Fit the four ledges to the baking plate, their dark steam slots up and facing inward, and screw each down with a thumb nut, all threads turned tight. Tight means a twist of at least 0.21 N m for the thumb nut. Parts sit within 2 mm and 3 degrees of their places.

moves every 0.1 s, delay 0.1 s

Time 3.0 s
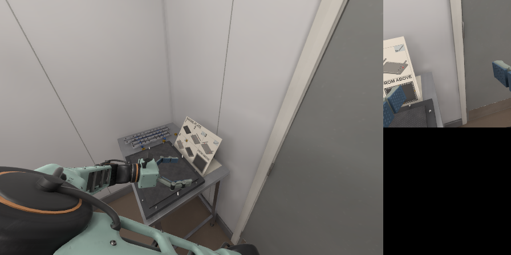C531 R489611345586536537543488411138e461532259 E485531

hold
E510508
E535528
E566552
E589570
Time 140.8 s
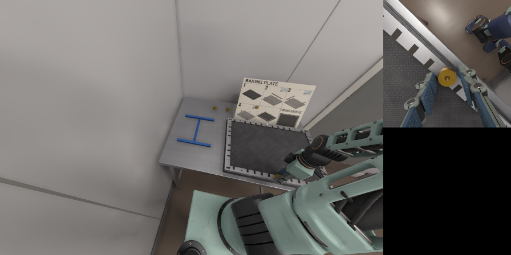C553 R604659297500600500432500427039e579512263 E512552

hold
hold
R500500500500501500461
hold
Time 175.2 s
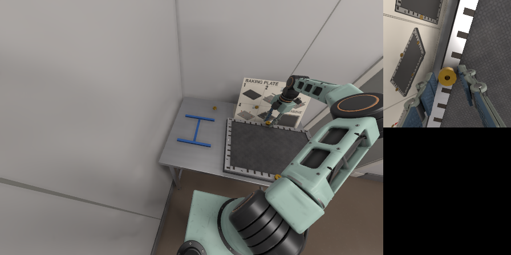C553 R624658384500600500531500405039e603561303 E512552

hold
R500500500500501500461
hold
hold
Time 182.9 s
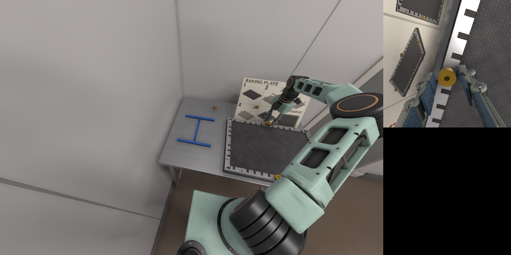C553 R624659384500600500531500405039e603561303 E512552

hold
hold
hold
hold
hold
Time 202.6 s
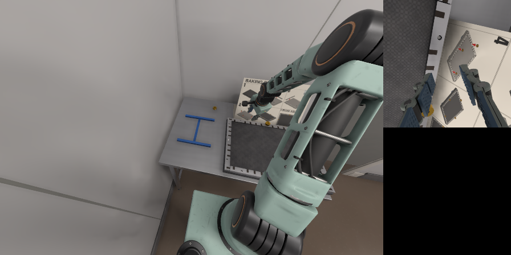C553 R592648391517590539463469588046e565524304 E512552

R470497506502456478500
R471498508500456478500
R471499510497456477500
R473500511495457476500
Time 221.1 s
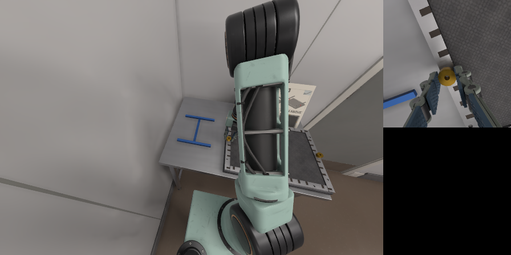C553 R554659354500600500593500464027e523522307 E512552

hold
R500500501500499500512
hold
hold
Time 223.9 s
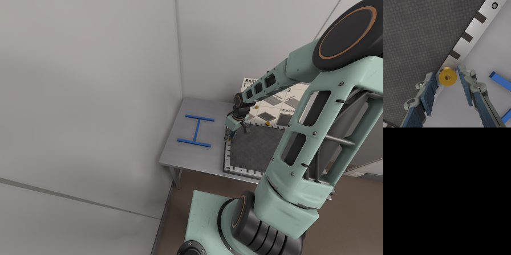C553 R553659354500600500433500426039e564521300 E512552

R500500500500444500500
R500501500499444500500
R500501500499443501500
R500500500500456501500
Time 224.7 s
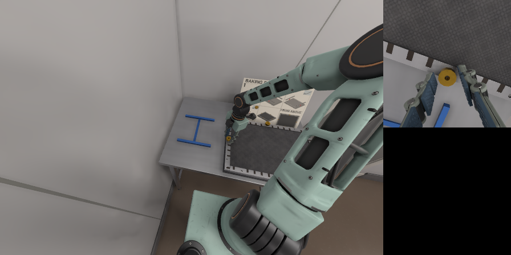C553 R554659355500600501539500408039e574524298 E512552

R500500500500501500461
hold
hold
hold
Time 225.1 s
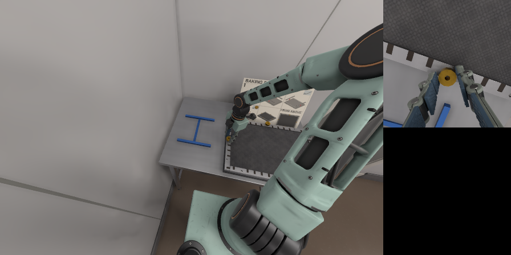C553 R553659354500600500539500408027e574524298 E512552

hold
hold
R500501500500512500500e500501501
R499501500500535500500
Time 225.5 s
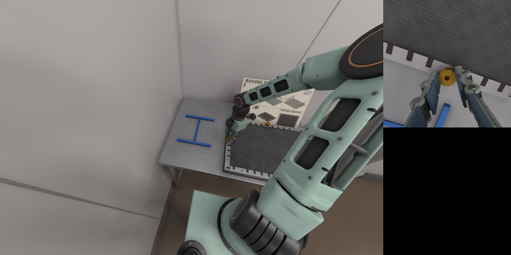C553 R553659354500600500537500407027e574524298 E512552

R499501500500552500500
R499501500500558500500
R499501500500557500500
R499501501500557500500
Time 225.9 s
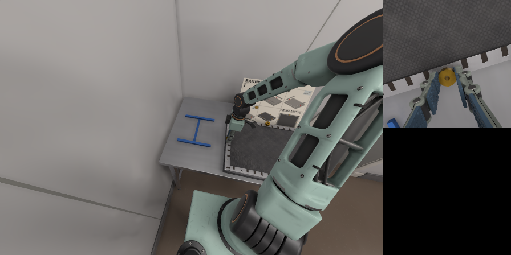C553 R553659354500600500463500407027e568522300 E512552

R499501501500557500500
R499501501500558500500
R500501501500558500500
R500501501500557499500
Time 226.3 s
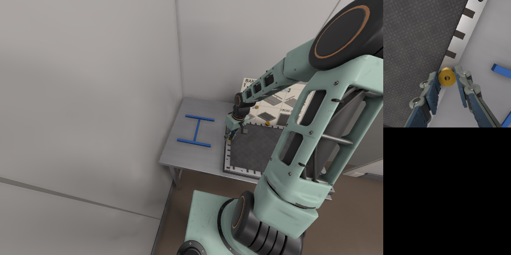C553 R553659354500600500403500478027e557519301 E512552

R500501501500557499500
R500501501500558500500
R500501501500557500500
R500501501500557499500
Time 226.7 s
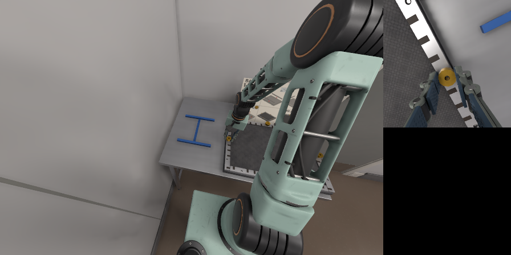C553 R553659354499600500420499559027e549518303 E512552

R500501501500557499500
R501501501500558499500
R501501501500558499500e484501503
R501501501499558499500
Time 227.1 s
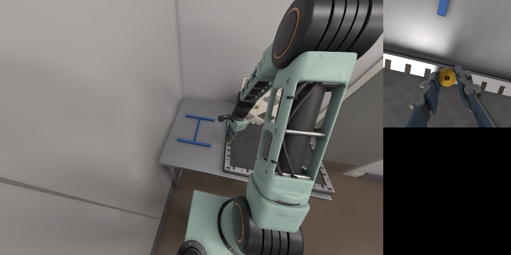C553 R553659354499600500482499598027e543518304 E512552

R501501501499558499500
R501501500500556499500
R501501500500557499500
R501501500500558499500
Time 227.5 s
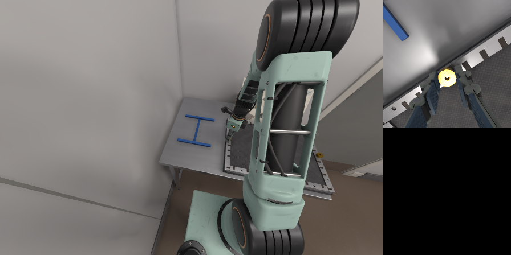C553 R553659355499600500571500570027e533519305 E512552

R500500500499557499500
R500500500499558499500
R500500500500558499500
R500501499500558499500e473509505
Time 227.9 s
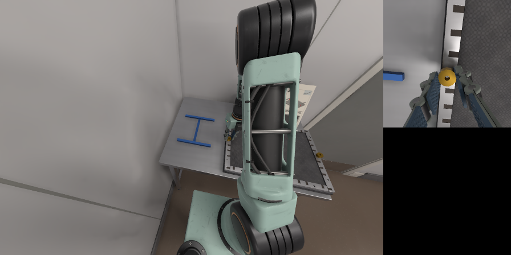C553 R553659354499600500600501491027e524521307 E512552

R500500500500544499500e471511505
R500500500500521499500
hold
hold
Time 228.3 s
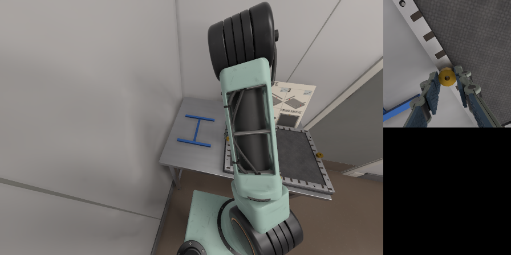C553 R553659355500600501588501453027e517524308 E512552

R500500500499499500512
hold
hold
hold
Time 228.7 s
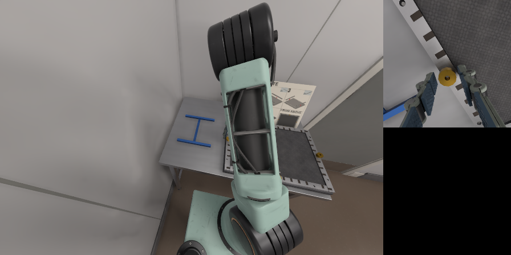C553 R553659354499600500588500453039e517524308 E512552

R500500500500496499500
R500500500500476500500
R499500500500455500500
R501500500500446500500
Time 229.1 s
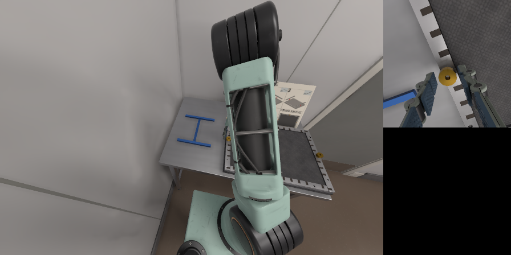C553 R553659355500600500599500486039e520523308 E512552

R500500500500443501500
R500500500500443501500
R500500500500444501500
R500500500500443500500
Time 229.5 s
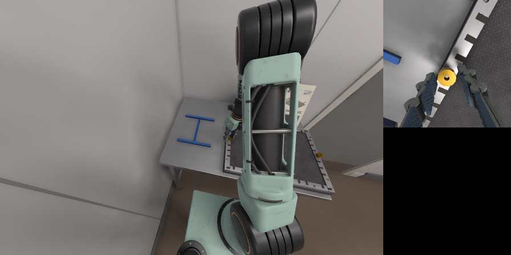C553 R553659354500600499575500566039e529520306 E512552

R500499501501443500500
R500500500500443501500
R500500499500444501500
R500500500500444501500
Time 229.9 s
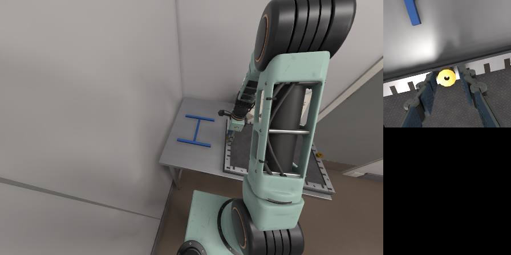C553 R553659354500600500500500600039e537518305 E512552

R500500500500443500500
R501500500500444500500
R500500499500444501500
R500500499499443501500
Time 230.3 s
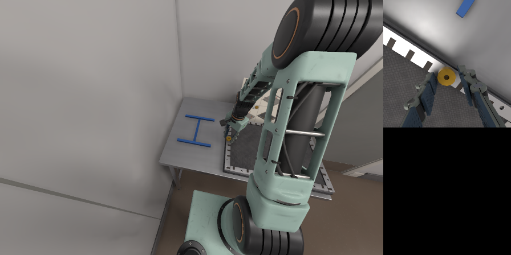C553 R553659355500600500425500566039e545518303 E512552

R500500500500442500500
R500501501500442500500
R500500500500444500500
R500500500500444501500
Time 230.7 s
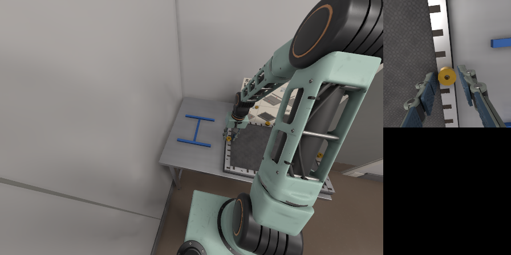C553 R553659355500600500400500496039e551518303 E512552

R500500500500443501500
R500500500500443500500
R500500500500447500500
R500500499500467500500
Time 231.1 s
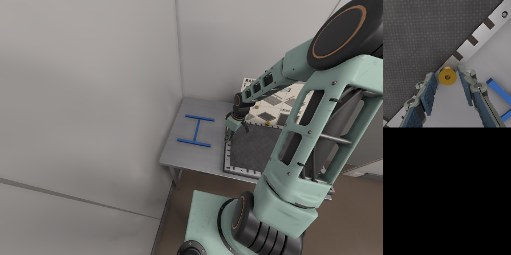C553 R553659355500600500444500417039e560520301 E512552

R500500500500488500500
hold
hold
R500501500500501500461
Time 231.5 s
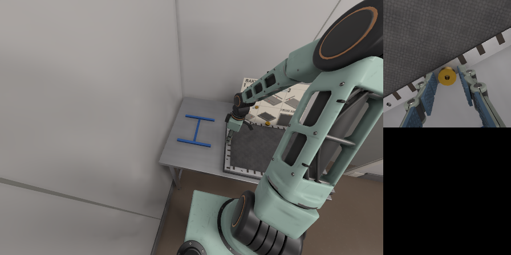C553 R553659355500600500454500411039e561520301 E512552

hold
R500500500
hold
hold
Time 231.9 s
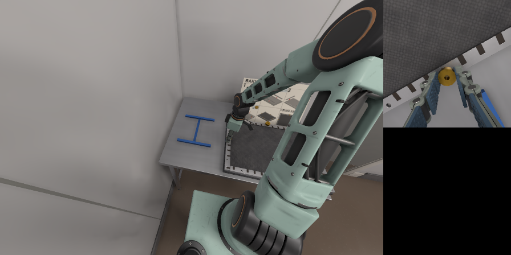C553 R553659354500600500453500412027e561520301 E512552

hold
R501499500500504500500
R500500500500524500500
R500500500500546500500
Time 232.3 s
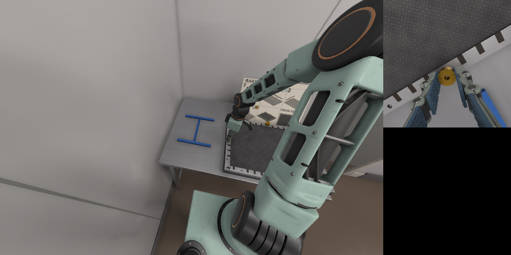C553 R553659354500600500447500415027e561520301 E512552

R500500500500556500500
R500500500500558500500
R500500500500557499500e484498502
R500500500500558499500
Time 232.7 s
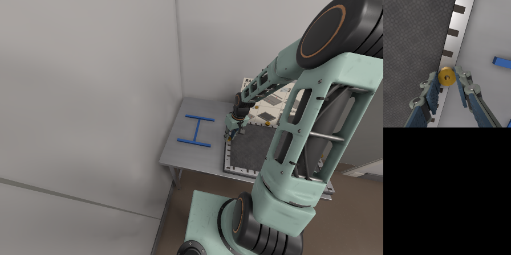C553 R553659355500600500400500492027e553519302 E512552

R500500500500559499500
R500500500500558499500
R500500500500558499500
R500500500500558499500
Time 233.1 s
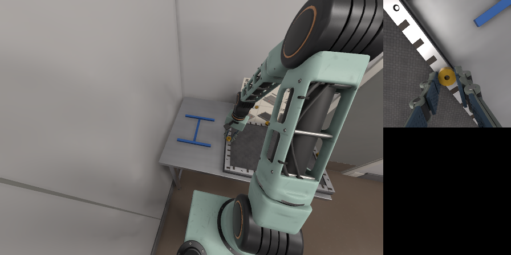C553 R553659355499600500423499564027e547518303 E512552

R500500500499557499500
R500500500499558499500
R499500500499558499500
R499500500500558499500
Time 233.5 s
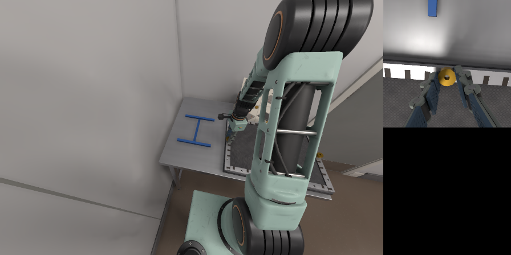C553 R553659354499600500499500600027e539518305 E512552

R499500500500558499500
R500500501499557499500
R500500501499557500500
R500500501500558500500
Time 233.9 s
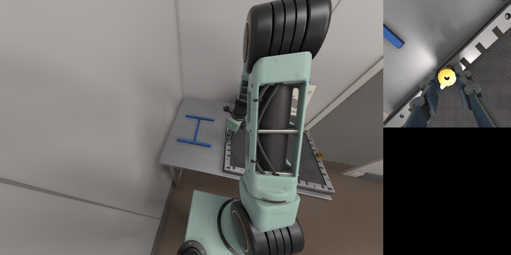C553 R553660354500600500583500556027e528520307 E512552

R500500501500558499500
R500500501500558499500
R500500501500557499500
R500500501500554499500e473511504
